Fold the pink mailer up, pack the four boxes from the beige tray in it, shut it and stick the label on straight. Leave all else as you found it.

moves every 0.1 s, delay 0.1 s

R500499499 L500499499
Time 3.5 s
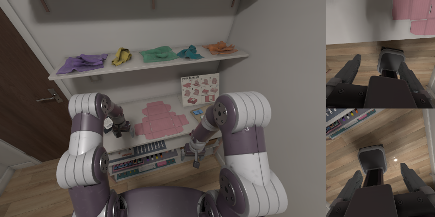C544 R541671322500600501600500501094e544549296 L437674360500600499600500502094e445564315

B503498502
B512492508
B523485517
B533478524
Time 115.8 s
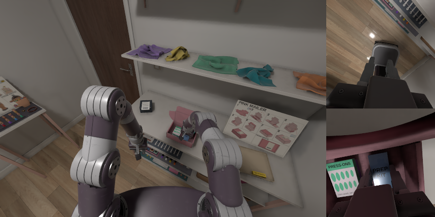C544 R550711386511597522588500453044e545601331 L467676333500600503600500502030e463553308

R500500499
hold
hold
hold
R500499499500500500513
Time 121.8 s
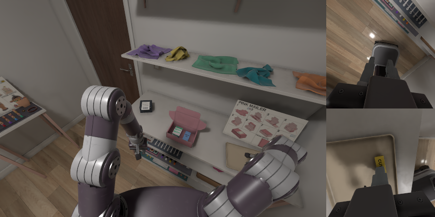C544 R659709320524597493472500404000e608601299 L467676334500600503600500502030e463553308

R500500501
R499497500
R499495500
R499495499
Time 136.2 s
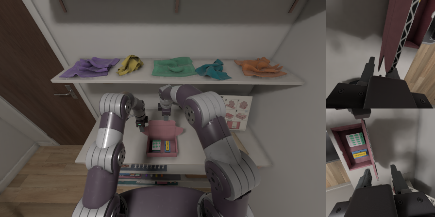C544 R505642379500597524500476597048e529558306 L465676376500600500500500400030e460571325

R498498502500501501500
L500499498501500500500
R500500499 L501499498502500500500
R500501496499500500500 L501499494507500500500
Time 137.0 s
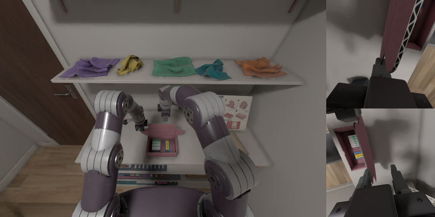C544 R504645377500598522501478598048e529558307 L464677373500598518500518402002e460564320

R500521483496500500500 L503502488514502496500
R500520482496500500500 L501502492509501497500
R500518481497500500500
R501515483497500500500
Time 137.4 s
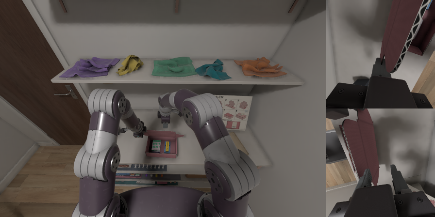C544 R504655369500599516501484599048e528560307 L465678368504593537500537407002e460561317

R501513486496500500500
R500515488495500500500
R500519489495500500500
R501522492496500500500
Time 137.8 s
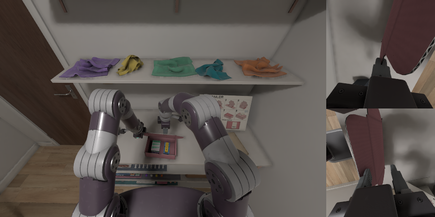C544 R504661364500599510501490599048e527562308 L464678368504593538499538407002e460562317

R501524496 L501497500
R502522502499499499500 L501497502497499501500
R503519507498499499500 L503496503493499500500
R503516513498500499500 L504496506489499501500
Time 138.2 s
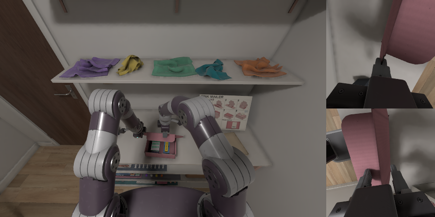C544 R504669364499600506501494600048e526567313 L464678369503594534499535406002e460562318

R503514517498500500500 L503495510486499503500
R501512519 L501496512483499503500
R501511518499500500500 L500497513483500502500
R501510512499500500500 L500498510486500501500
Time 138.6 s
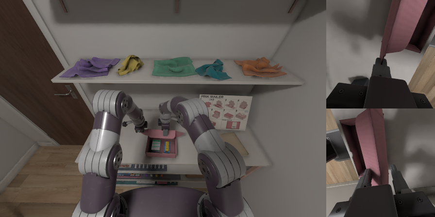C544 R504674371500600501501499600048e525575320 L465676374500599513499513401002e460567322

R500509507499500500500 L501499506490500500500
R500505503 L500499502494500500500
hold
hold
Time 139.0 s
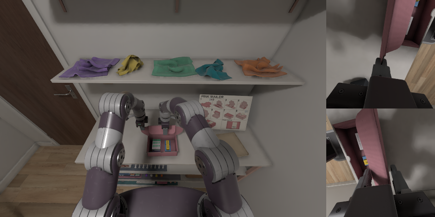C544 R504677373500600499501501600049e525578321 L465676376500600500499500400002e460571325

hold
L501499498
hold
R500499500
R500499501 L501499499500500500500
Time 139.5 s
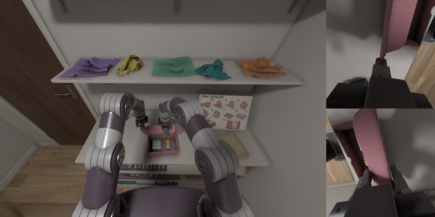C544 R504677374500600499501501600049e525578322 L465676376500600500499500400002e460571325

hold
hold
hold
R499499501501500501490
R499499503500500501490 L500499498
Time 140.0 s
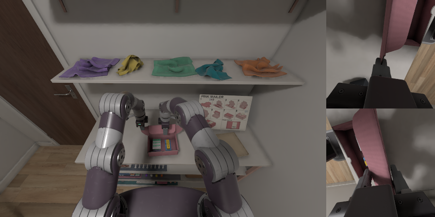C544 R505677374500600499501501600049e525578322 L465676376500600500500500400002e460571325

R500498504500500500490 L500499497500499500500
R501499503500500500490 L501499497500497500500
R500499502501500500490 L501499494499489499500
R500499500501501500490 L501499491499478499500
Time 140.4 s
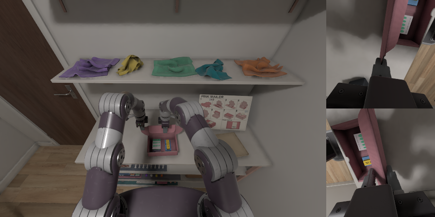C544 R504677376500600499500501600023e525579323 L465676376500600501504501400002e460570324

R500499499501501500490 L503499488499469499500
L505499485499463499500
R500499499500500500497 L507499485499460499500
L509499487499459499500
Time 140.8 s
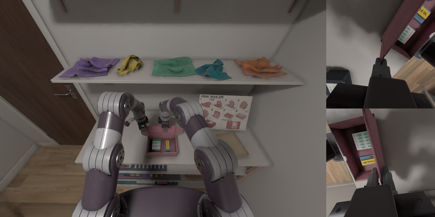C544 R504677376500600500501500600015e525579323 L466676371500600501545501411002e461568322

L510499490499461499500
L507499494499477499500
L503499497499493500500
hold
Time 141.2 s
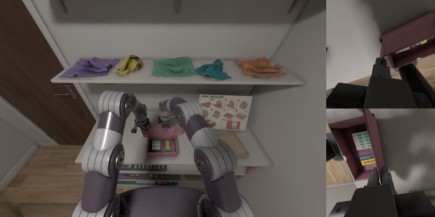C544 R504677376500600499500501600012e525580323 L469676367500600501583500444002e463566321

hold
R501499498 L498499501500508500500
L497500501500512500500
L502500498499494500500
